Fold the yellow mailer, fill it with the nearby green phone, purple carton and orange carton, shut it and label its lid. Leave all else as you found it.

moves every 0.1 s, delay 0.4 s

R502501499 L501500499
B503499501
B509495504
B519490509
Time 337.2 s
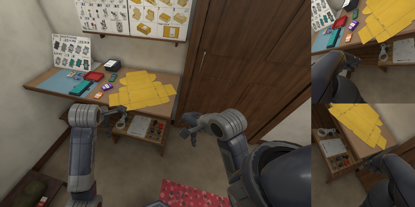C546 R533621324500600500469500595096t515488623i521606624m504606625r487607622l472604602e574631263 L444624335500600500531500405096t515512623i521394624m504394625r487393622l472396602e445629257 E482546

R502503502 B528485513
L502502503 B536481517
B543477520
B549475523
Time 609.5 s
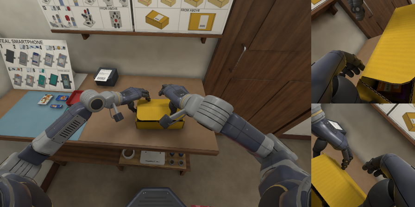C550 R510599332486594531461465585090t515494625i521599626m504599625r487599622l472599605e593605287 L482621350530592524428538442064t515493625i521413626m504414625r488413622l472411609e395606271 E500550

R489521508 Lt500493499i500502500
R497521510501501500500 Lm500503500r500504500l500503500
R501518512t500501500 Lt500494500i500505500m500503500r500503500l500503500
R501514513 Lt500495500i500507500m500503500r500504500l500504500
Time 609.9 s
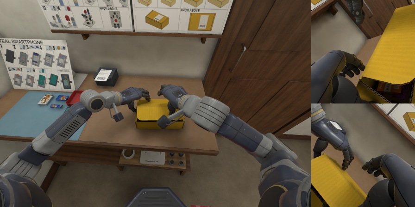C550 R507603333485593533463464586090t515494625i521599626m504599625r487599622l472599605e590607286 L482621349529593524428538442064t515493625i521413625m504414625r488414622l472412609e395606271 E500550

R501511514t499503500 Lm500503500
R501508514t499504500e503499500 Lt500497500i500505500
R500506514t498506501 Lt500499500r500501500
R500504512 Lt499501500i500504500m500499500
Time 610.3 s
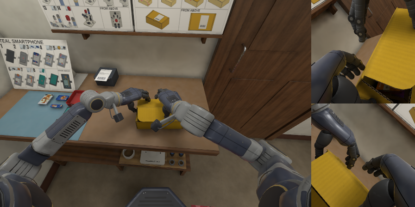C550 R505611338486593534464463586093t516492624i521599626m504599625r487599622l472599605e591610282 L482622349529593524428538442058t516488624i521412625m504417625r488419622l472417609e395606271 E500550

R500502507t498508502 L501505499501500500500
Rt498509502 Lt499502500i500503500
Rt498509502
Rt499509502
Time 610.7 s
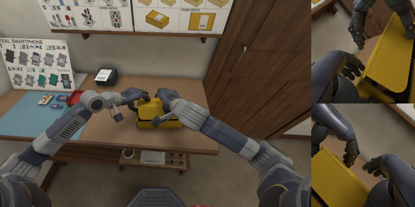C550 R505614344486593534464463586094t516490623i521599626m504599625r487599622l472599605e591610283 L482622350530592524428538442055t516486624i521413625m504420625r488421622l472420609e395606270 E500550

Rt500509502 Lt499503501
Rt500509502
Rt500509502
hold
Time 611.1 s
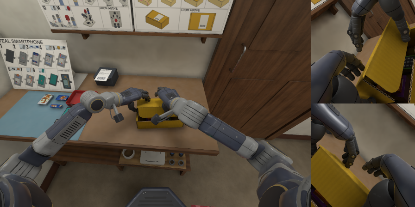C550 R505615345486593534464463586092t514492624i521599626m504599625r487599622l472599605e591610283 L482622350530592525428539442056t516486624i520413625m504419625r488422622l472420609e395607270 E500550

hold
Rt501508501
hold
R501503500 L503506499498503503500
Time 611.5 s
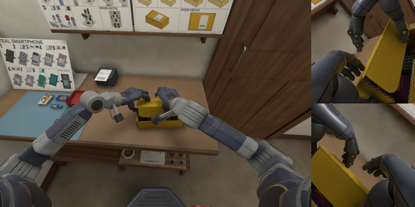C550 R505615345486593534464463586090t514494624i521599626m504599625r487599622l472599605e591610283 L482622350530592525429539442056t516486624i520413625m504419625r488422622l472420609e395606270 E500550

R502507500 L505507500496506506500
R502506500t501507501 L506508500496507507500
Rt501506501 L507509499495508508500
R501501498 L507510497493509510500
